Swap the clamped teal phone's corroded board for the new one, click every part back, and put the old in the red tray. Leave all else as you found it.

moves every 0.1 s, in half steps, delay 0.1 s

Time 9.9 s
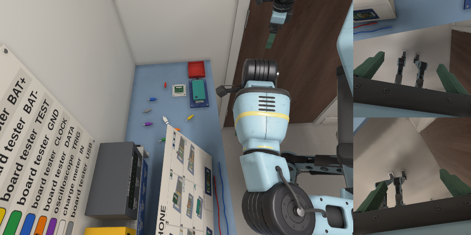C556 R589643438500600500539500592110e665590447 L543649341500600501538499593110e538608265

hold
B501501505
B505503516
B510505532
B514508547
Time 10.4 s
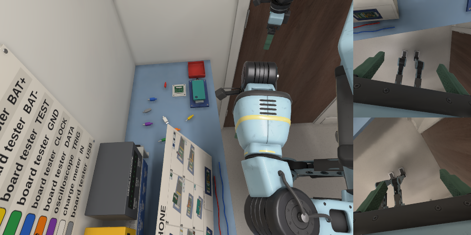C556 R581643434500600500534500594110e656590447 L540648335500600501533499594110e538608259

B518510559
B520512566
B521513570
B521513570
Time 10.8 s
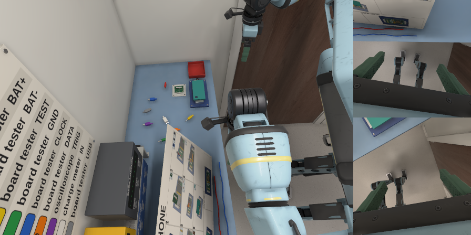C556 R550643416500600500516500599110e622590443 L528649311500600501515499599110e542608236

B520512566
B517510558
B513508546
B509505532
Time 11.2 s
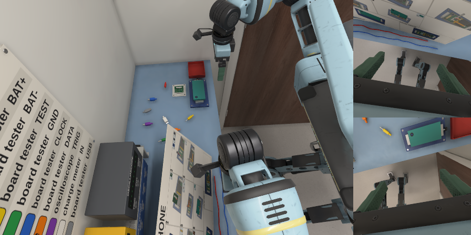C556 R523643392501600500497500600110e591590433 L522649285500600501496499600110e549608215

B505502516
hold
hold
hold
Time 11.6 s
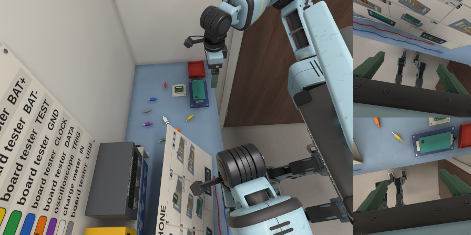C556 R522643390500600500496500600110e587590431 L522649283500600501494499600110e550608212

hold
hold
hold
hold
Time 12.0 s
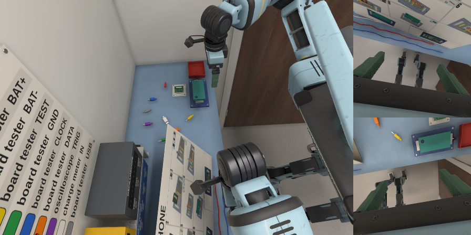C556 R522643390500600500496500600110e587590431 L522649283500600501494499600110e550608212

R495508516500484500460
R486518532500466500500
R480528544500452500500
R478534548500444500500
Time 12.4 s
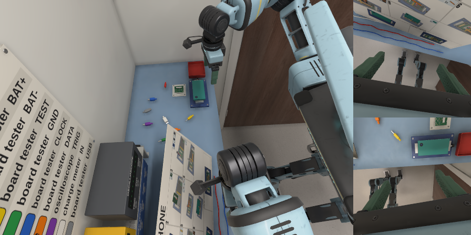C556 R519646396500600500474500597079e586595434 L522649283500600501494499600110e550608212

R478542548500436500500
R479548546502434501500
R479556546502430501500
R481562543500428500500
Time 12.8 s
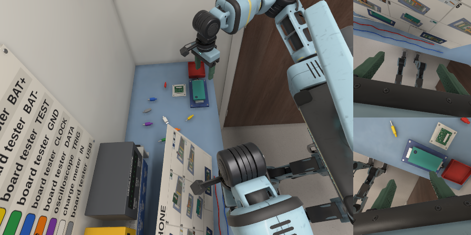C556 R515657406500600500432500573070e584603439 L522649283500600501494499600110e550608212

R486568536500428500500
R487570530502432501500
R489570524502436501500
R490568519500440500500
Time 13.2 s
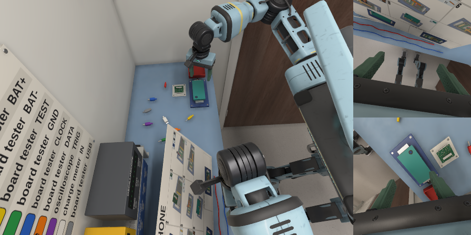C556 R512672413500600500405500530070e583612442 L522649283500600501494499600110e550608212

R493562514500448500500
R496552509500458500500
R499530504500476500500
R499510502
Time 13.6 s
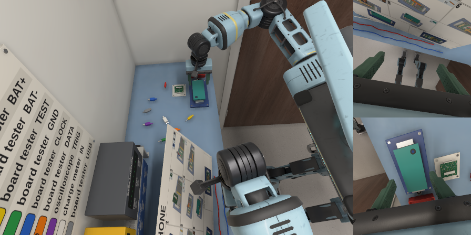C556 R511682415501600500400501500070e581616443 L522649283500600501494499600110e550608212

hold
hold
R500516500
R500532500
R500538500499500502500
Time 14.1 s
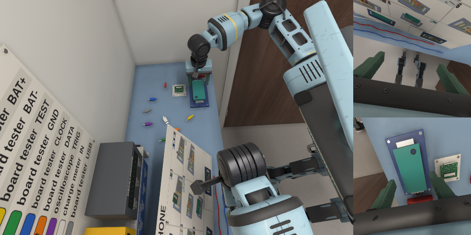C556 R511685415500600500400500500070e581616443 L522649283500600501494499600110e550608212

R498534499
R500528500
R500522500
R500516500
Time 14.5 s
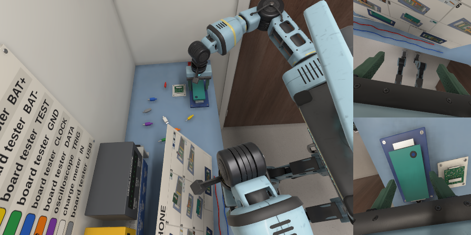C556 R511692415500600500400500500070e580618443 L522649283500600501494499600110e550608212

hold
R500504500
R500502500500500500460
R500502500500500500460
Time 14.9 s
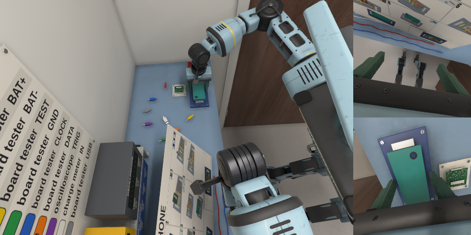C556 R511693415500600500400500500070e580619443 L522649283500600501494499600110e550608212

R500500500500500500460
R498500499500500500460
R498500499500500500490
R498500499500500500490
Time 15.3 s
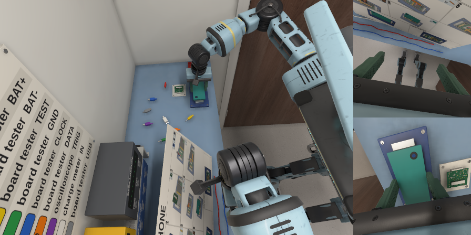C556 R511694415500600500400500500057e580618443 L522649283500600501494499600110e550608212

R500500500502500501490
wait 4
R498494499
R498490499
R498484499
R499482502500500500500
R493482510
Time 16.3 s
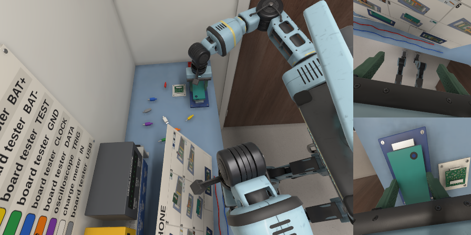C556 R511691415499600500400499500057e580618443 L522649283500600501494499600110e550608212

R483480522
R469480540
R459486555
R450494568
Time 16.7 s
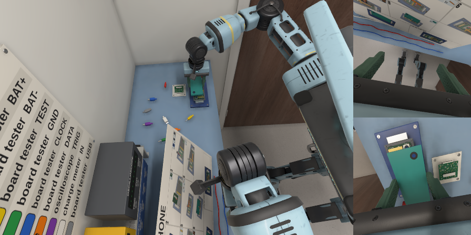C556 R505687423500600499400500500057e578617442 L522649283500600501494499600110e550608212

R445502576
R440508580
R441516579
R445526572
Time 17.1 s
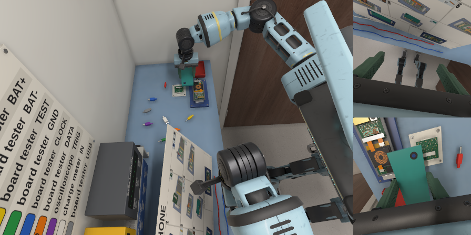C556 R494688438500600499400500500057e568618437 L522649283500600501494499600110e550608212

R452534562
R465546546
R477550531
R487540516
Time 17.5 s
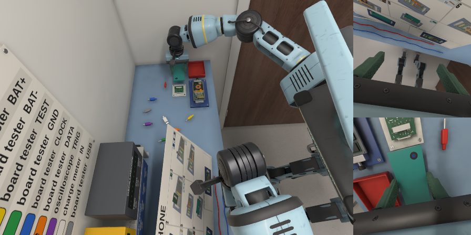C556 R486696450500600500400500500057e558626431 L522649283500600501494499600110e550608212

R495524504
R500510500
hold
hold
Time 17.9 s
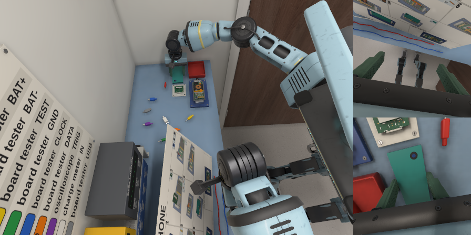C556 R484700451500600500400500500057e557628430 L522649283500600501494499600110e550608212

R500502500500500500510
R500500500500500500506
hold
hold
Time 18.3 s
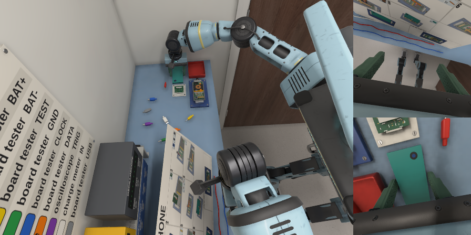C556 R484700451500600500400500500063e557628430 L522649283500600501494499600110e550608212

hold
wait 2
R500488500
R503476499
R508464491
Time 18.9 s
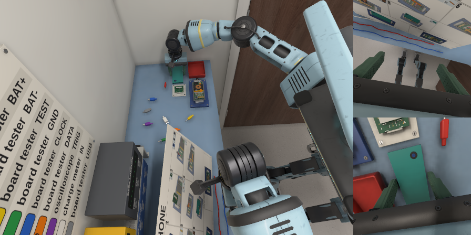C556 R485697451500600500400500500063e557626431 L522649283500600501494499600110e550608212

R517458482500500500482
R529458467
R542466454
R553476441
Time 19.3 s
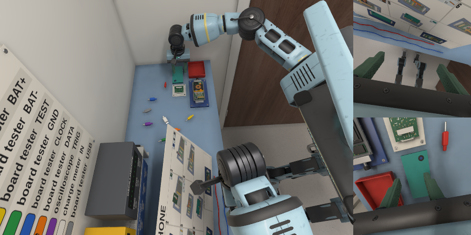C556 R490689444499600500400499500045e566620436 L522649283500600501494499600110e550608212

R557482435
R558492433
R560498431
R553506437
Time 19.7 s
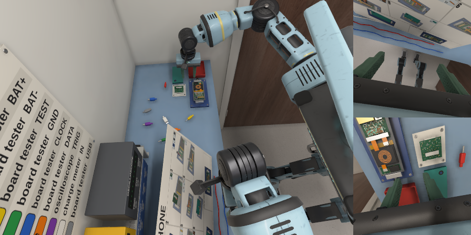C556 R504687428499600500400499499045e578617442 L522649283500600501494499600110e550608212

R548512445
R535518461
R522520474
R510514488
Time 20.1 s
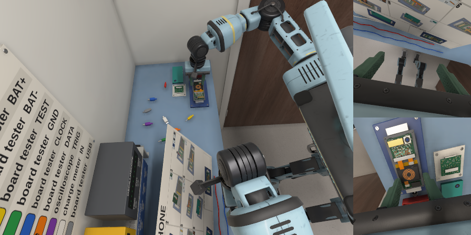C556 R511691420499600500400499499045e582619444 L522649283500600501494499600110e550608212

R504506498
hold
R500500500
hold
R500506500
R500512500
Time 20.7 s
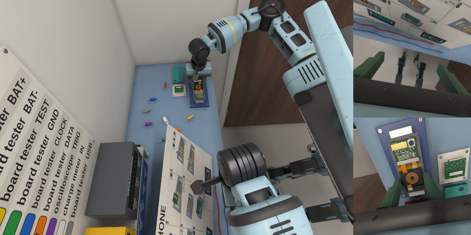C556 R511691420500600500400500500045e582619445 L522649283500600501494499600110e550608212

R500512500
R500508500
hold
hold
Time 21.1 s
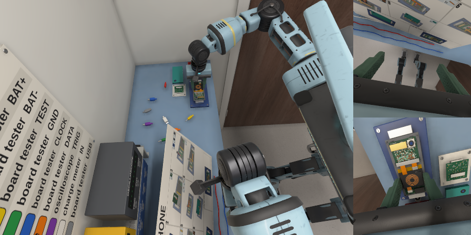C556 R511693420500600500400500499045e582620445 L522649283500600501494499600110e550608212

R500500500500502500460
R500500500500502500460
R500500500500500500460
R500500500500500500490
R500500500500500500490
R500500500500500500490
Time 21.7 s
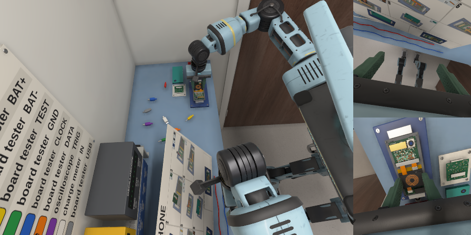C556 R511693420500600500400500500041e582620444 L522649283500600501494499600110e550608212

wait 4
R500496500
R500490500
R500486500
R499486497
R492482490
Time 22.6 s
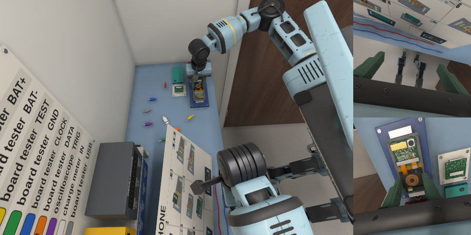C556 R511690420500600500400500500041e582619444 L522649283500600501494499600110e550608212

R482480481
R467482466
R454488453
R445494442
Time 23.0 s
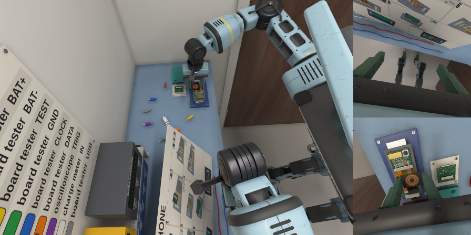C556 R504687413500600500400500500041e574614439 L522649283500600501494499600110e550608212

R439502436
R434510433
R435518435
R441526440
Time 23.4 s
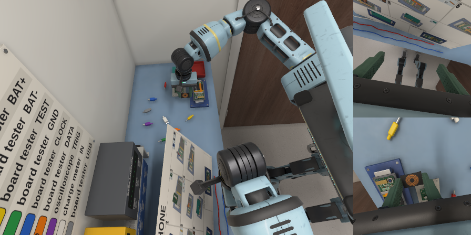C556 R491689400500600500400500500041e559611426 L522649283500600501494499600110e550608212

R449534447
R462544460
R476550475e468536479
R489540488e483534496
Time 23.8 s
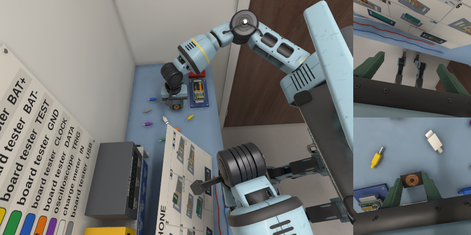C556 R482698391500600500400500500041e549616418 L522649283500600501494499600110e550608212

R497526498e497522505
Re499510504
hold
hold
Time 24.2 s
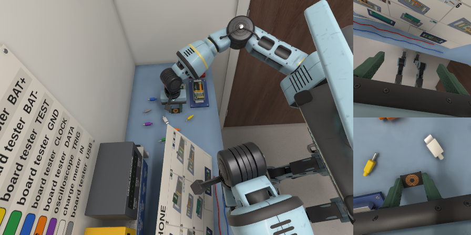C556 R482700390500600500400500500041e548619418 L522649283500600501494499600110e550608212

hold
R502502501500500500510
R500500500500500500506
hold
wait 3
